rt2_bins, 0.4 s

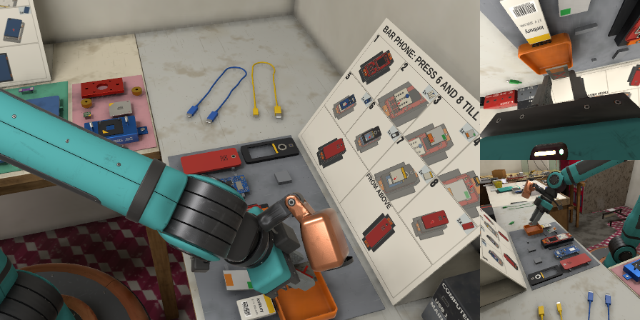R 452 -343 65, 59 -21 -78, 36 93 1, 35. Camera 155 -583 649, 44 57 -69, 80 -60 1

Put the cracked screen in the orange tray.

0 127 124 120 128 128 128 190
